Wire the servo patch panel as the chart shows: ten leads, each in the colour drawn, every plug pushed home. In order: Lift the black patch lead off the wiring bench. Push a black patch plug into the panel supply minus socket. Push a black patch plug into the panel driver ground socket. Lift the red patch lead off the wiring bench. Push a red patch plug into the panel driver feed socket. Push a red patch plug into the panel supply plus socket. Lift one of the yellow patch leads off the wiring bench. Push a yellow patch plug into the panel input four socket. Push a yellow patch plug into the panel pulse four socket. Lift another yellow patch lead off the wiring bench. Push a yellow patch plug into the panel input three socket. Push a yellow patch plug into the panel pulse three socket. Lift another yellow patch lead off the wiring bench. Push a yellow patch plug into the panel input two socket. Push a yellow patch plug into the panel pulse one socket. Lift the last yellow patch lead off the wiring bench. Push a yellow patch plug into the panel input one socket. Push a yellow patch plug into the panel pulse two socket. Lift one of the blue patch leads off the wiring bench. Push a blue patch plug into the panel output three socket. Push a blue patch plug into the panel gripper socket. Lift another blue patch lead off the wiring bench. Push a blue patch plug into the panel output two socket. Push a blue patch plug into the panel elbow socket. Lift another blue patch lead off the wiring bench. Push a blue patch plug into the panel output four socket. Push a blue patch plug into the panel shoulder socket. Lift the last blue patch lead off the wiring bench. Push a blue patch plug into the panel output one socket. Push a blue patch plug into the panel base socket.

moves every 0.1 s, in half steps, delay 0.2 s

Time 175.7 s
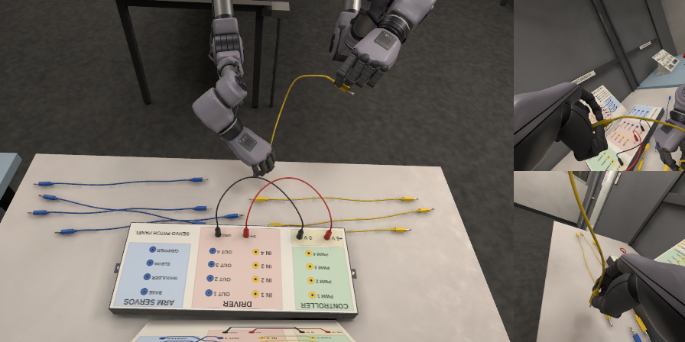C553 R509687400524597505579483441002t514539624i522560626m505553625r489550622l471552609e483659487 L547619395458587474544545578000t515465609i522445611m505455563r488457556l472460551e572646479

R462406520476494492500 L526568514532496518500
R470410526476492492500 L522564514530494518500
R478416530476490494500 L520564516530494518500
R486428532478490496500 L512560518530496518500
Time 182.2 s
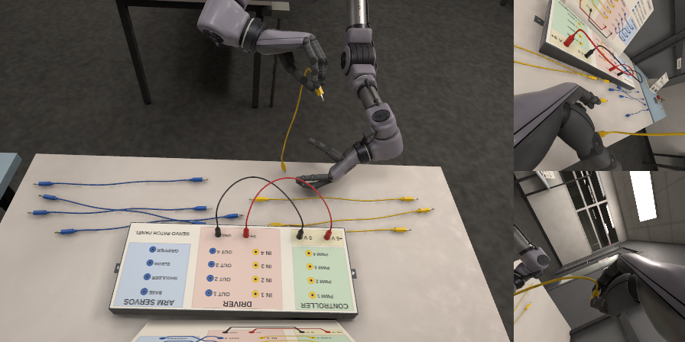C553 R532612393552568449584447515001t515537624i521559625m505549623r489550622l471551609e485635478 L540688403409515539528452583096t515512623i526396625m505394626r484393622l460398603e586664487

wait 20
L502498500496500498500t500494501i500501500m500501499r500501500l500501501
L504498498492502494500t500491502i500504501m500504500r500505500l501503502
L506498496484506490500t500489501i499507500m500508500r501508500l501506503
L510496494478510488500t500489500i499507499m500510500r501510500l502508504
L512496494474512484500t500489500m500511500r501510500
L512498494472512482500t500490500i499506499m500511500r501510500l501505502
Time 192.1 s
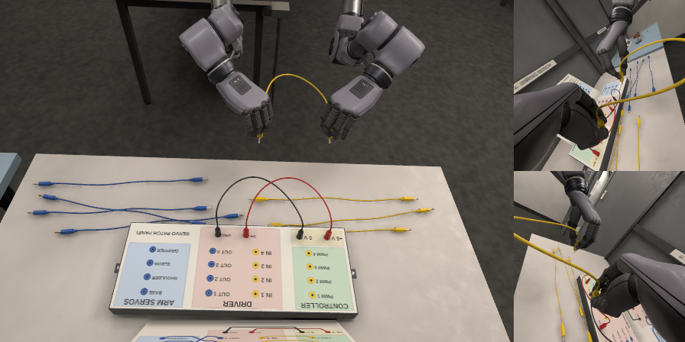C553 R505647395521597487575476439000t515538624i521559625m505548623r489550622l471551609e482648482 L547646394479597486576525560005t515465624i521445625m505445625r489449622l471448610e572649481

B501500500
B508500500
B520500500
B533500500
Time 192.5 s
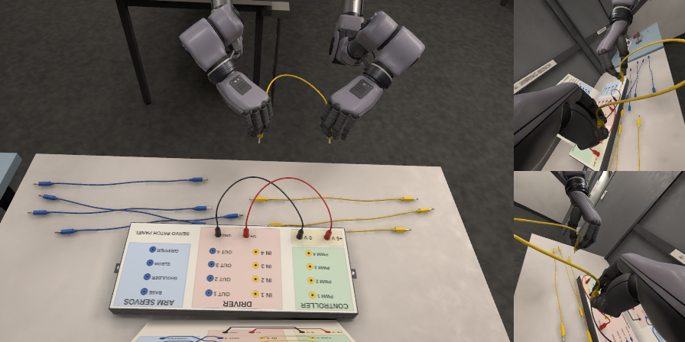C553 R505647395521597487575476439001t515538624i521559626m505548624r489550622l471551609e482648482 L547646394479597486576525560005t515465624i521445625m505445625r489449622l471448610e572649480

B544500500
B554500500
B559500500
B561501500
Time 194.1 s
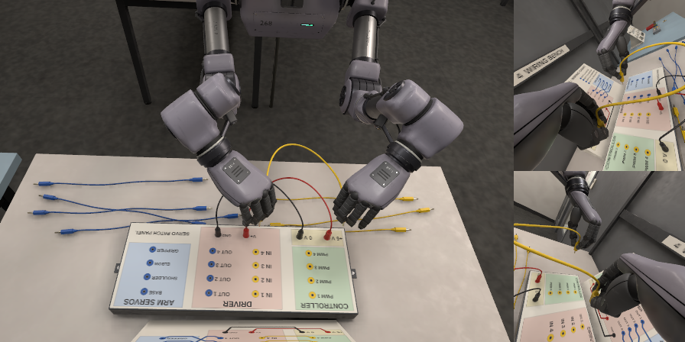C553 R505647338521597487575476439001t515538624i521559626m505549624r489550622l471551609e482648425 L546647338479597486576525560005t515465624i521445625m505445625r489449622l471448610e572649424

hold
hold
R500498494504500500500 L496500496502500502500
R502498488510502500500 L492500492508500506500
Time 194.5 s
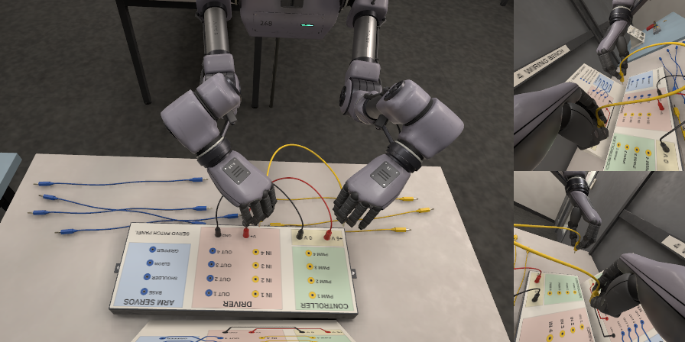C553 R505647338521597487575476439001t515538624i521559626m505549624r489550622l471551609e482648425 L546646338479597486576525560005t515465624i521445625m505445625r489449622l471448610e571649424

R502500478516504500500 L486502486514500510500
R502504474524504500500 L480506484518498512500
R500510478530506500500t503512497i499489496 L476514484524498514500
R496518488530508500500t503514495i499487495m500499499 L478524486524498516500t502485495
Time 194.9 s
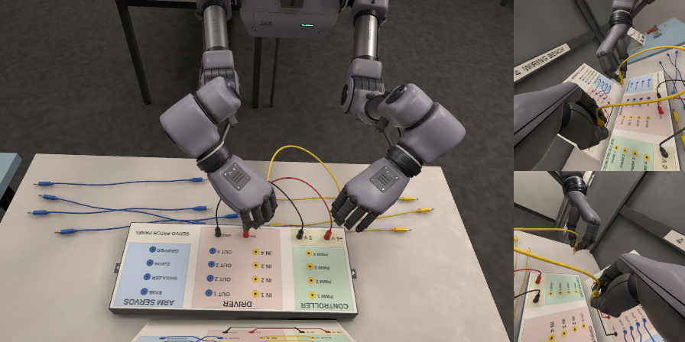C553 R505647336521598494574480436001t515538624i521559626m505549624r489550622l471551609e481642423 L544647336475597492575524561005t515465624i521445625m505445625r489449622l471448610e572646423

R496534492524508500500t503517494i499486495 L482538486518494516500t502484494m500508496
R496550496516508500500t504519493i499485494m500498499 L486552486510492514500t502482493i499510496
R498572502510506500500t505521491i499484493 L492574496506496508500t502485495i499508497m500507496
R500588506t505519493i499485494 L498588508t503483494i499510496m500508496
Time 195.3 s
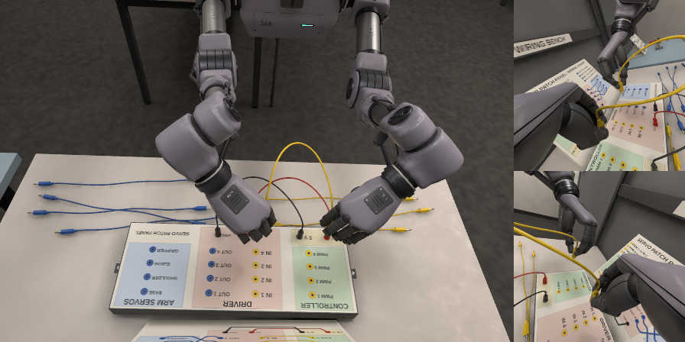C553 R505651333521597514571494430000t514538625i521559626m505548623r489550622l471551609e480626419 L539652334465593507571522567005t515465624i521445625m505445625r489449622l471448610e573639420

R500594514500498500500t504511497i499488496m500501501 L500594516t503482494
R500594520t503508497i499489496 L500592520502500500500
R500580522500500500500t503509497 L500580522
R500566522 L502562520
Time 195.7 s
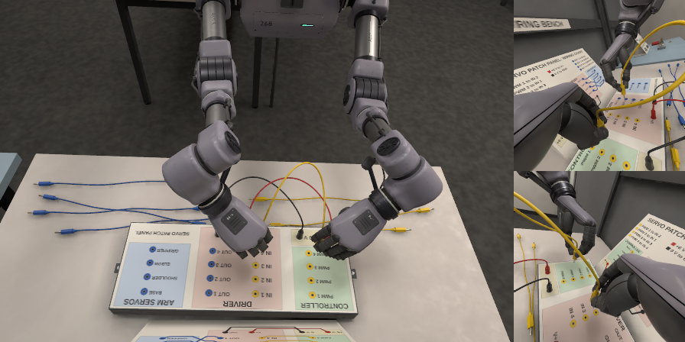C553 R505669335522596518570497429000t515538624i522559626m505548623r489550622l471551609e480635421 L538670334461592509569522569005t515465624i521445625m505445625r489449622l471448610e573648424

R500548516t503511497 L502544516
R500530512t503514496i499489496 L500530512
R500516506t504516494i499487495m500500499 L500518506
R500510504t504517494m500499499 L500508504
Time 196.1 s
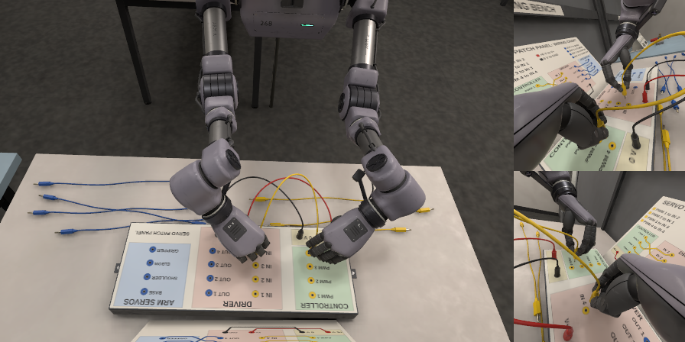C553 R505684339522596518570498429001t515537625i521558625m505548624r489550622l471551609e480649425 L538684339461592510569522569005t515465624i521445625m505445625r489449622l471448610e573658428

Rt503510496i499490496m500501500 L500504502
Rt503510497
hold
Ri499490497
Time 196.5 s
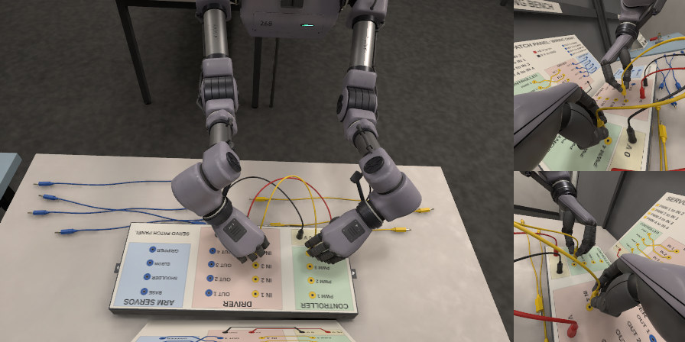C553 R505687340522596518570497429001t515538624i521559625m505548623r489550622l471551609e481652427 L538687340461592510569522569005t515465624i521445625m505445625r489449622l471448610e573661430

Rt503512496
Rt503515495i499488496m500499500
Rt503511496i499490496m500500501
Rt503510497
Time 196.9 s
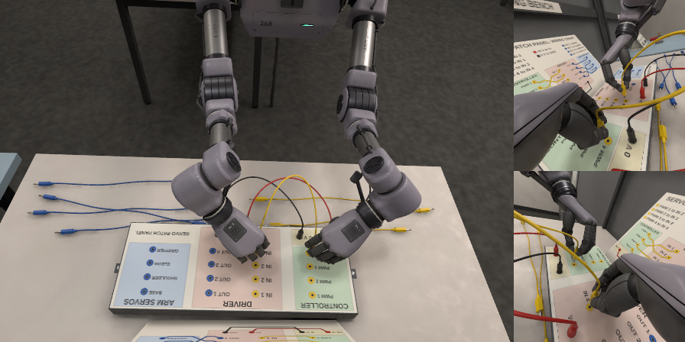C553 R505687340522596518570497429001t515537625i521559626m505549623r489550622l471551609e481652427 L538687340461592510569522569005t515465624i521445625m505445625r489449622l471448610e573660430

hold
Rt503513496i499489496m500500499
Rt504517494i499487495m500499499
R498504500 L500504500500500498500
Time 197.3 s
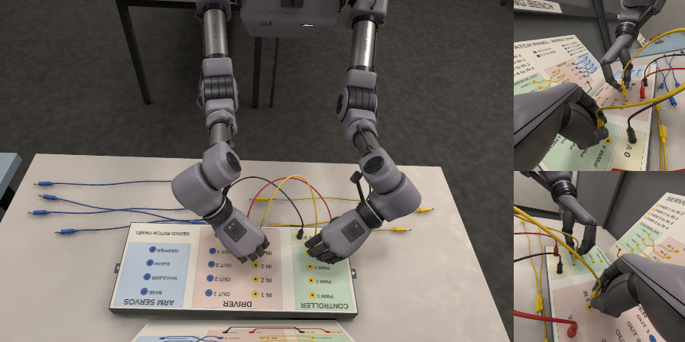C553 R505687340522596518570497429001t515537625i521559625m505548624r489550622l471551609e481652427 L538687340461592510569522569005t515465624i521445625m505445625r489449622l471448610e573660430

R498506500t503510497i499490497m500501500 L498506500502500498500
R500508502502500502500 L498508500
R500508500 L500508498
R500508500500500500500 L500508500
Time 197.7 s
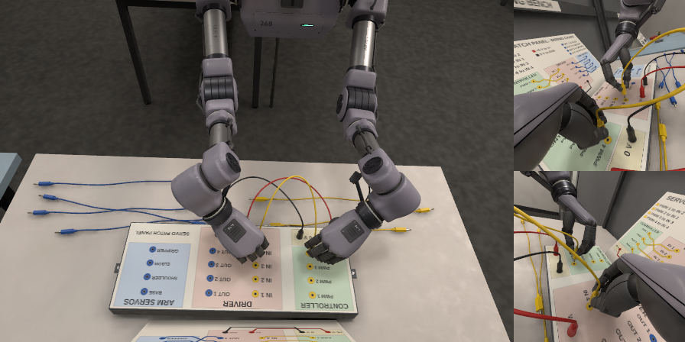C553 R504687340522596518570497429001t515538624i521559625m505548623r489550622l471551609e480652427 L538688340462592511570520569005t515465624i521445625m505445625r489449622l471448610e573660429

R500506500 L500506500
R500506500 L500506500
R500506500 L500506500
R500506500 L500506500
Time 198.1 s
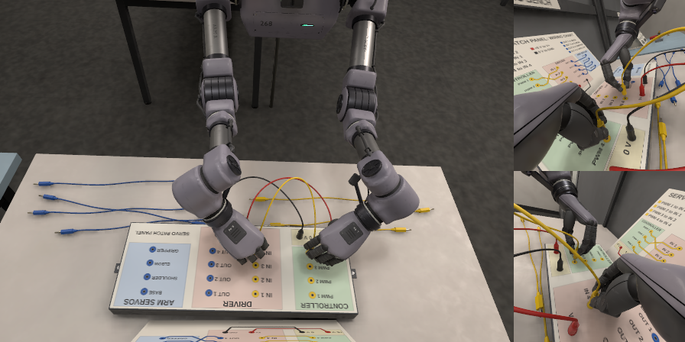C553 R504689340521596519570498429001t515537625i521559626m505549623r489550622l471551609e481652427 L538689340462592511570520569005t515465624i521445625m505445625r489449622l471448610e573660429

R500506502 L500506500
L500504500
R500504500
hold
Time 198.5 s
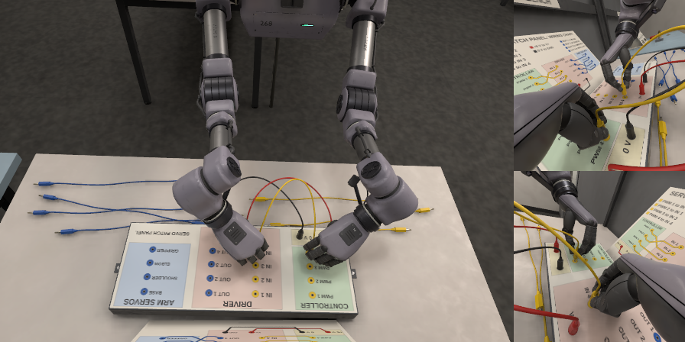C553 R504690340521596518570498429001t515537625i521559626m505549623r489550622l471551609e481652427 L538691340462592511570520569005t515465624i521445625m505445625r489449622l471448610e573660430

Rt503512496i499489496
Rt503516494i499487495m500499500 Lt503479492i499512495m500509495
R498502502t504523491i499484493m500497499 L500504502t504476490i499514494m500510495
R498504502t505526489i499482492m500496498 L500506502t504472488i499516493m500511494
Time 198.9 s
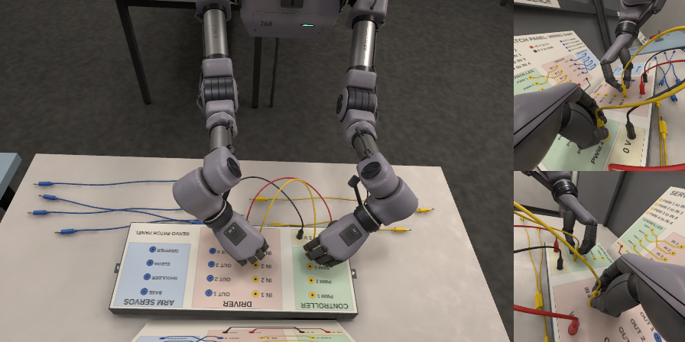C553 R505690340521596519570498429001t515537625i521559626m505549623r489550622l471551609e481652427 L538691340462592511570520569005t515465624i521445625m505445625r489449622l471448610e573660430

R498506502t506528487i498480491m500496498 L500506502
R498508500t506528487i498478491m500496498 L500508504t504473488
R498510502i498478490r500499500l500499500 L500510504
R498510504 L500510504
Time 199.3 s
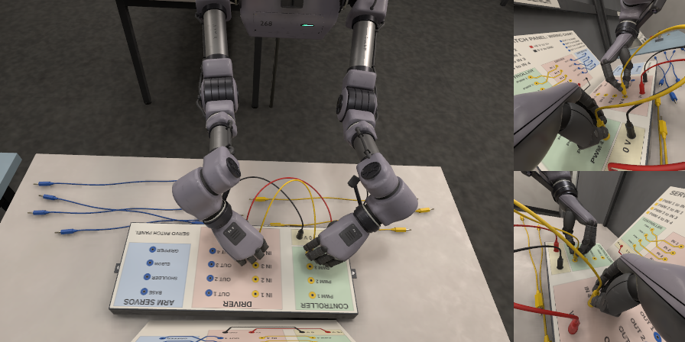C553 R504690340521596518570498429000t514540624i522559626m505547623r489550622l471551609e480653427 L538691340462592511570520569004t515464624i521445625m505445625r489449622l471448610e573661430

R498514506i498477490 L500514506
R498516508 L500516508
R498514506 L502516508
R498518508 L502520510
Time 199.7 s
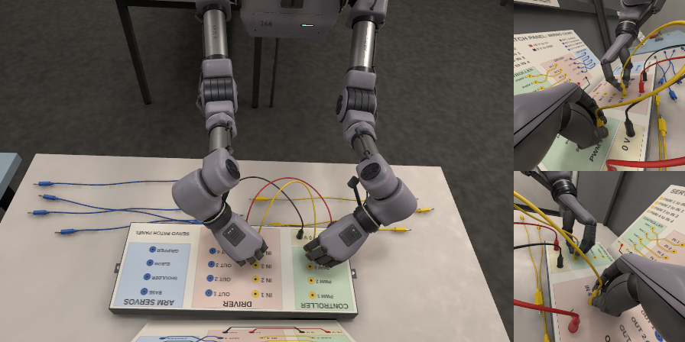C553 R504692341521596519570498429000t514540624i522559626m505547623r489549622l471550609e480653427 L538692340462592511569521569004t515464624i521445625m505445625r489449622l471448610e573661430

R498522508 L502522510
R498524510 L500524510
R498524510 L500526510
R498524512 L502526512
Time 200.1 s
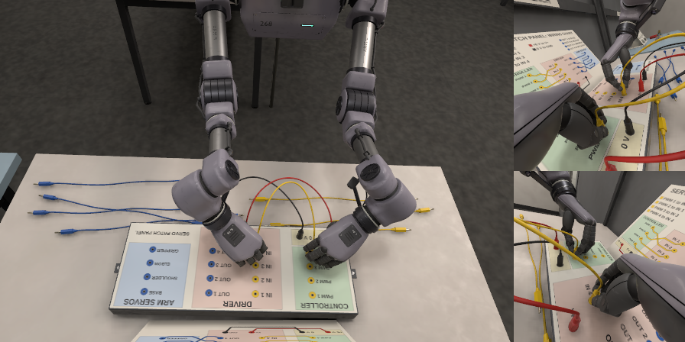C553 R504693340522596518570497429000t514540624i522559626m505547623r489549622l471550609e480654428 L538693340462592510569521569003t515463623i521445625m505445625r489449622l471448610e573663431

R498518510
Lt503476489i499517492m500513494
hold
hold
